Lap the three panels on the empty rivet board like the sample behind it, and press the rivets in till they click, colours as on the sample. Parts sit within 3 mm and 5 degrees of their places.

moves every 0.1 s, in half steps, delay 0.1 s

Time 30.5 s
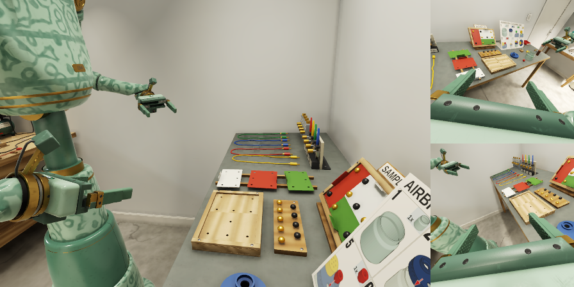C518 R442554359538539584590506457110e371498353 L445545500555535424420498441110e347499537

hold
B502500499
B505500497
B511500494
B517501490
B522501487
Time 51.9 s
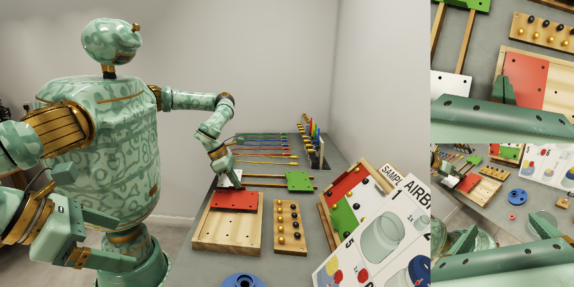C518 R456570337563567539552500415110e351546330 L516604439544589490477500403001e510542513

L500516500497498500500e500502503
L499518502e500498500
L499516502e501496498
L500512500e501498498
L500506500
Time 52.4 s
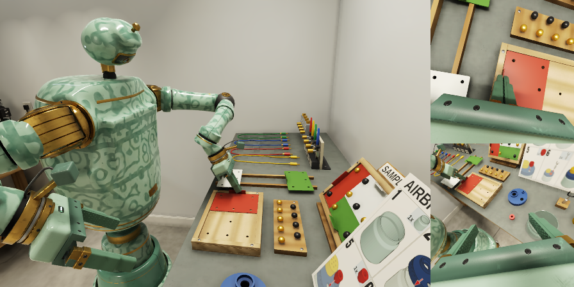C518 R456570337563567539552500415110e351546330 L516608439544589489478499403001e510542513

hold
L499500502
hold
hold
L500500500500500500515
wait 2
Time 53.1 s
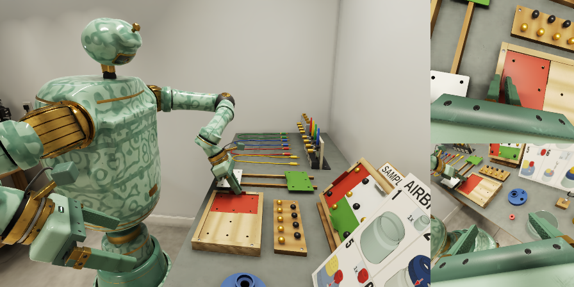C518 R456570337563567539552500415110e351546330 L516609439544589489478499403016e510542512

hold
L500498500
L500486500e503480500
L502472501500502500506e506462499
L511458506500512500500e502454520
L527450514498524499500
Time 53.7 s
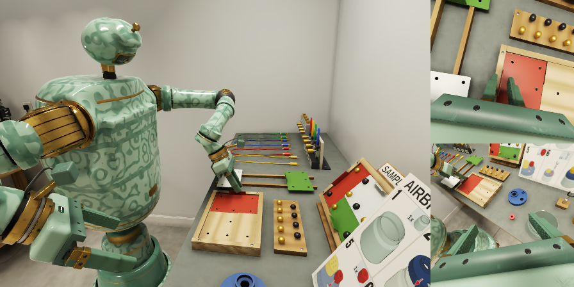C518 R456570337563567539552500415110e351546330 L516605439544589488476499403022e510539512

L554462528497548497500
L577484542498568496503
L593500550498582496500
L598502551495588496500e463484581
L589498546494580495500e475472550
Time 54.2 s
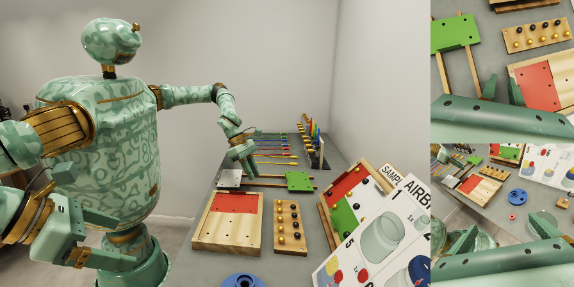C518 R456570337563567539552500415110e351546330 L534600448533588466430499429025e504533533

L580496541494568495500
L574498536495562496500
L572498535497562497503
L569500535497564497500
L563504533494562498500
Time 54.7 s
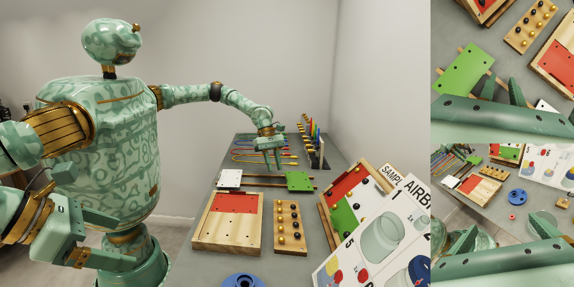C518 R456570337563567539552500415110e351546330 L554599458509586449402500482028e502532538

L557514528496554499500
L544522522496542499500
L524528512498522499500
L508524506500508497500
L500514503
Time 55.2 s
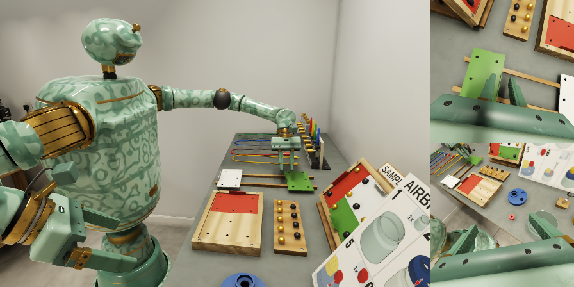C518 R456570337563567539552500415110e351546330 L565604463490584446401499517028e507539524

hold
L500500500
hold
L500504500
L500516500
L498526499500500500494
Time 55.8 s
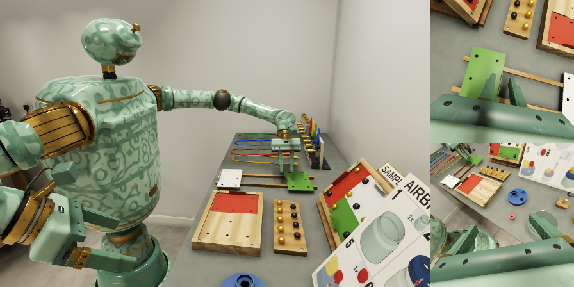C518 R456570337563567539552500415110e351546330 L565606464491584446402500517028e507541523

L498530499
L500524500
L500514500
L500504500500500500478
hold
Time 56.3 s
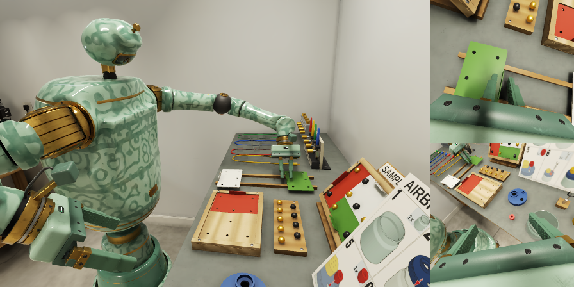C518 R456570337563567539552500415110e351546330 L565611463491584446402500517022e507544522

hold
hold
L499492502
L499476502
L495456496
L483438486
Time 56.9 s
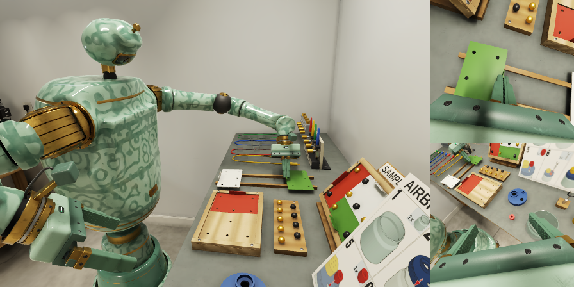C518 R456570337563567539552500415110e351546330 L565610464490584446402500517001e507543522

L461440469500502500500
L430462446
L404486428500502500500
L395494420e495484516
L393498419499502502500e501484498
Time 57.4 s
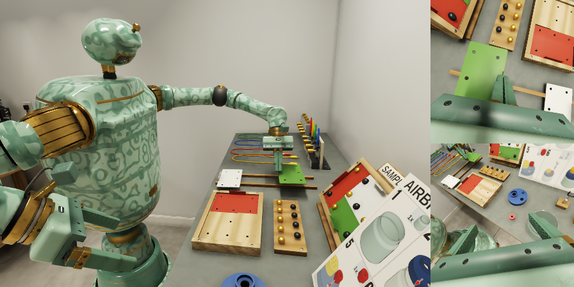C518 R456570337563567539552500415110e351546330 L552599453491584447402500518001e506535530

L395498417499502502500e506488487
L393500419
L393498419500504500500
L395498420
L396498419499502502500
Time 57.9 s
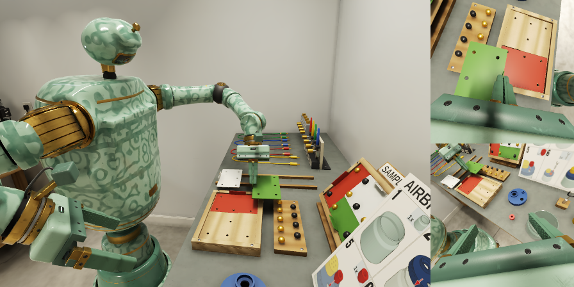C518 R456570337563567539552500415110e351546330 L525599432490584447402500520001e507532526

L395498420499502502500
L395498420
L396500421
L403504426499502502500
L423514443
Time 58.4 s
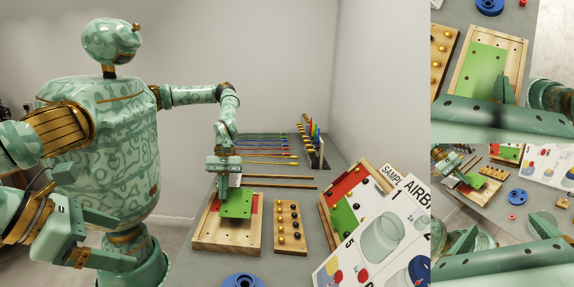C518 R456570337563567539552500415110e351546330 L498599411489584447402500522001e511531509

L457526468
L483528489
L496516499
hold
L500498500
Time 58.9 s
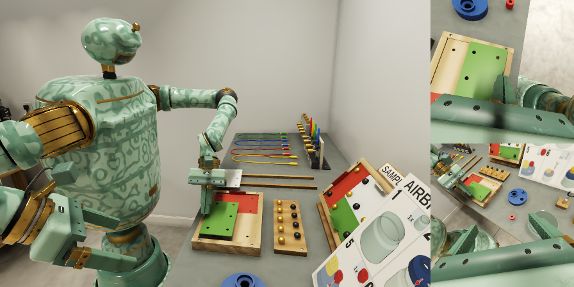C518 R456570337563567539552500415110e351546330 L487605403488584447403500522001e511536498

hold
L500502500
L499510502
L499516502
L499516502
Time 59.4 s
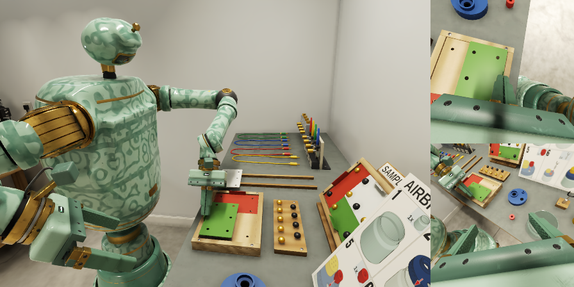C518 R456570337563567539552500415110e351546330 L487606403488584447403500522001e511537498

L497514500
L499508502500500497500
L500504500
hold
hold
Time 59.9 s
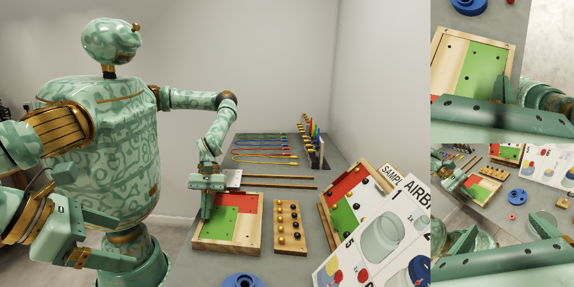C518 R456570337563567539552500415110e351546330 L487609403488584447403501522001e511539498

hold
L499498502500500500515
hold
hold
hold
L500492500500500500503
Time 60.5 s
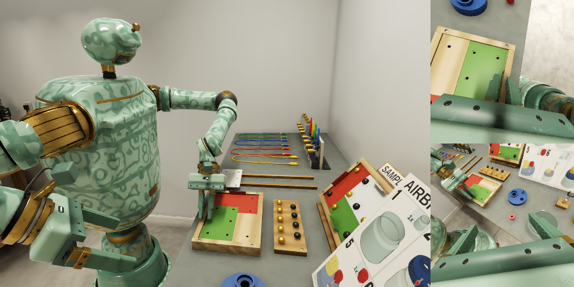C518 R456570337563567539552500415110e351546330 L487609403488584447403501522016e511539498

L500476500e503478500
L503460515503500500504
L508454548510500498500
L515460587518500497500
L520478619524500496500
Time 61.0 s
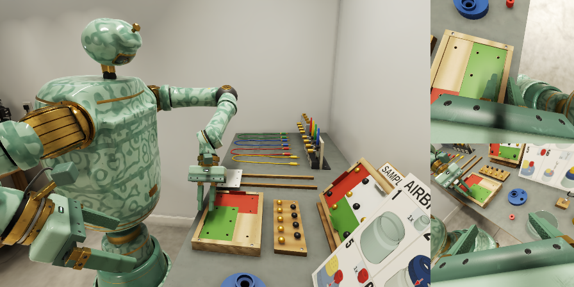C518 R456570336563567539552500415110e351546330 L487602407489585449403501522023e512532501

L521494636528498494500
L522500641531498494500e480446582
L522500641531498494503e474448580
L524500643531498494500e467454582
L524502643532498495503e464460579
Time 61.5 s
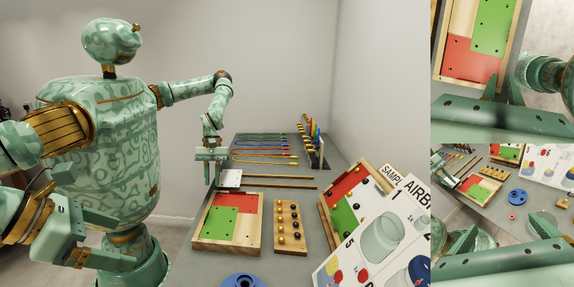C518 R456570337563567539552500415110e351546330 L493599440494595470402501521024e508518522

L524500643532498495500
L520508634531498494500e460492578
L518518620528500494500e461524577
L513532595523500498500e472544557
L508538553e486546533
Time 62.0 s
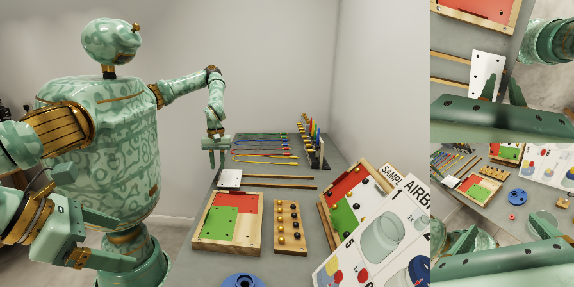C518 R456570337563567539552500415110e351546330 L499600474500600494402501520027e497515543

L504534521e498534509
L501520506504500498500e504520498
hold
hold
hold
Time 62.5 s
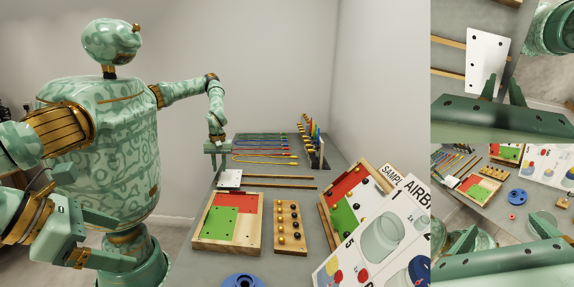C518 R456570337563567539552500415110e351546330 L500607481501600500402501520027e496522547

L500512500
L500524500500500500495
L500530503
L499526502
L500518500
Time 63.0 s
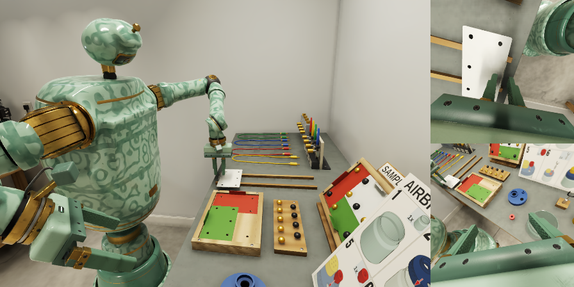C518 R456570337563567539552500415110e351546330 L500612482500600500402500520022e497524546

L500508500500500500478
L500502500
hold
hold
L500498500
L500484500
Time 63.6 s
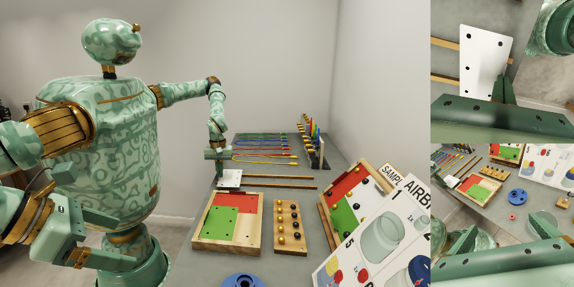C518 R456570337563567539552500415110e351546330 L500613481500600500402500519001e497526546

L500466500500498500500
L501446493500492500500
L504436483500482500500
L511452458500458500500
L519478435500432500500
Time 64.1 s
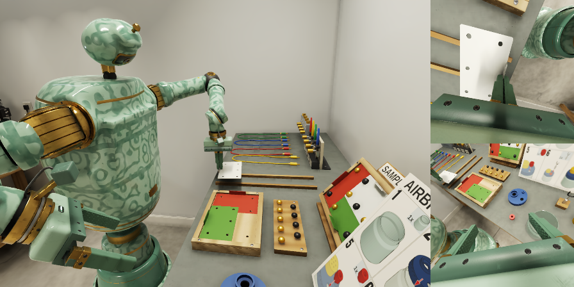C518 R456570337563567539552500415110e351546330 L500602479501600500401500510001e496521546

L521494420502418501500
L521498417500414500500
L521500417498414499500e535518425
L523500418498414499500
L524498416500412500500
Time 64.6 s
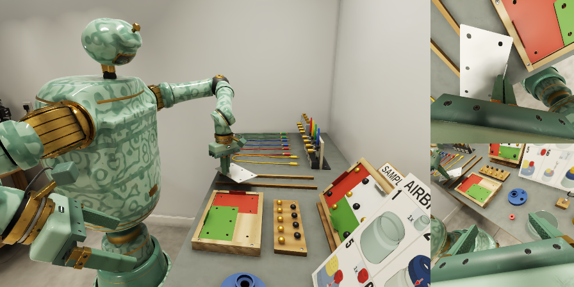C518 R456570337563567539552500415110e351546330 L506601458500600500420500441001e506524529

L523500418500412500500
L523500418500414497500
L523500418500414497500
L521498417500414497500
L523498418498414499500
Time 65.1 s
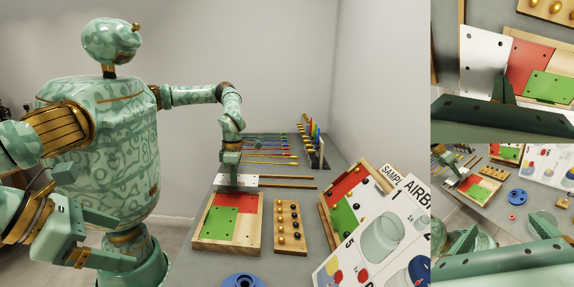C518 R456570337563567539552500415110e351546330 L512601437499600500485500401001e511531509

L523500418498414499500
L523500418500414497500
L523498418501414498500
L523498418498414499500
L523498418498414499500
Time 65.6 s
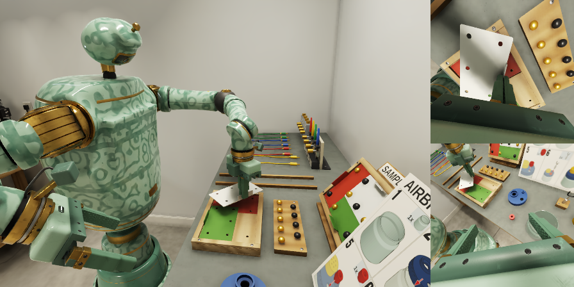C518 R456570337563567539552500415110e351546330 L518601415499600500559501419001e510536488

L523500421500414497500
L521504427501422498500
L518512440500436497500
L512522463500460497500
L506528487498482499500
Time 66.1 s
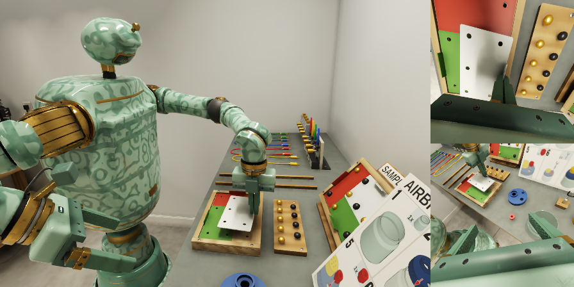C518 R456570336563567539552500415110e351546330 L522603397500600500596500474001e503540467

L504520498
hold
hold
L499498502
hold
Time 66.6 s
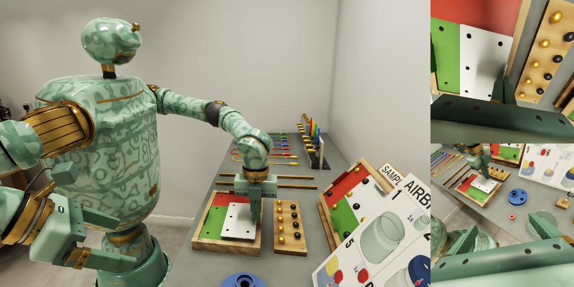C518 R456570337563567539552500415110e351546330 L523606396500600500597500477001e501543464

hold
L499504502
L497510500
L497514500
L497514500
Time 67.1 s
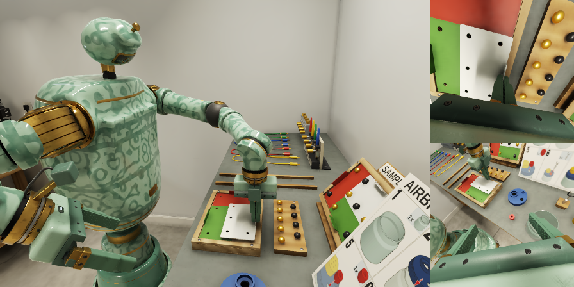C518 R456570337563567539552500415110e351546330 L523608396500600500597500477001e501544465

L499510502
L500504500
L500500500
hold
hold
L499500502500500500515
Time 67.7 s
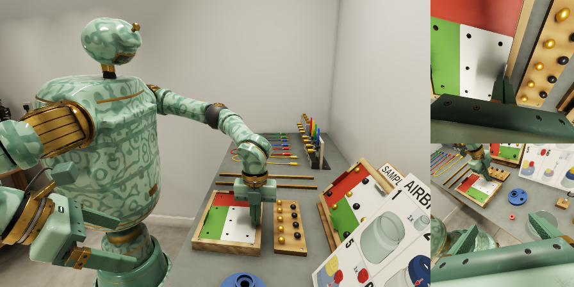C518 R456570337563567539552500415110e351546330 L523610396500600500597500477001e501545464

hold
hold
L500498500
hold
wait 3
L500490500500500500505
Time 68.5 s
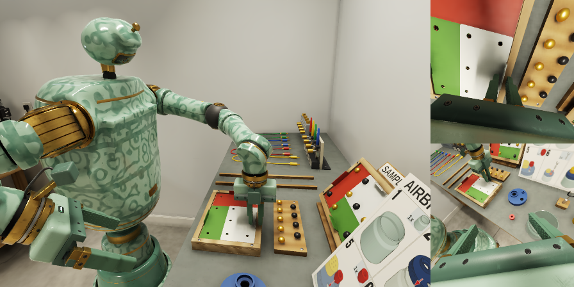C518 R456570337563567539552500415110e351546330 L523610396500600500597500477016e501545464

L500474500
L506462505503514500505
L520460514510538498500
L533468519513560493500
L539484521516572490500
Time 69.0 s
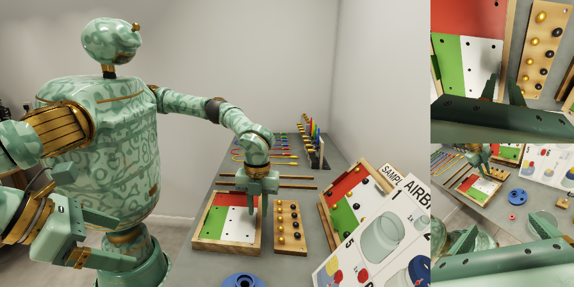C518 R456570337563567539552500415110e351546330 L526602398503600505589500455026e501538463

L542496524516578487500
L542500524514582486500
L544500525513582484500
L544500525511582483500
L544500525508582481503
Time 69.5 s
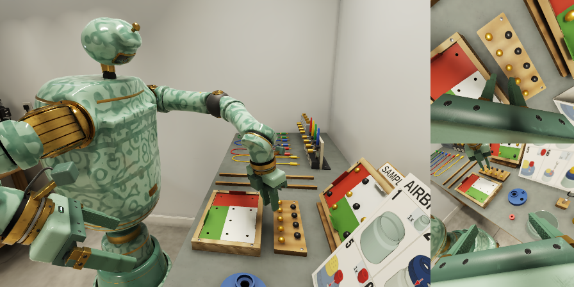C518 R456570337563567539552500415110e351546330 L536601403519598509544500410026e503534465

L544502525504582480500
L544500525501580480500
L544500525497580482500
L542500524494580482500
L542502524491580482500
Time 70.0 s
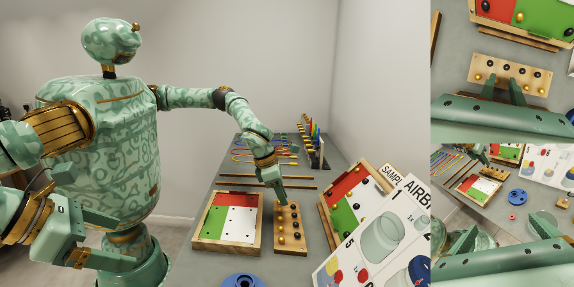C518 R456570337563567539552500415110e351546330 L548602410537592489472500404029e509532481

L541508523490576484500
L538520520489570486500
L529532515490552490500
L514540509494528495500
L503532503
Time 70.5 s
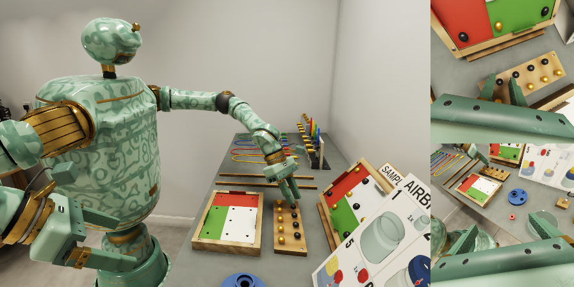C518 R456570337563567539552500415110e351546330 L557607415533586461424500435029e511539499

L500516500
hold
hold
L499502502500500500497
L499504502501500498496
L499504502
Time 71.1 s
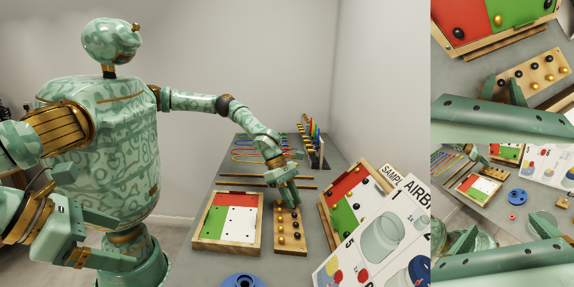C518 R456570337563567539552500415110e351546330 L557610415532586460423499436026e510542499

L500502500500500500475
hold
hold
hold
L500498500
L500482500
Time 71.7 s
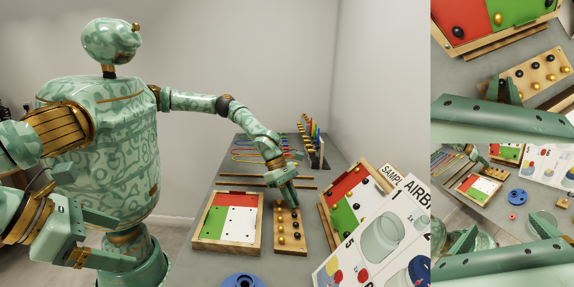C518 R456570337563567539552500415110e351546330 L558611415533586460423500436016e510543499

L494462501
L475444508500502500500
L451438519500506500500
L418456531500512500500
L389482542500518500500
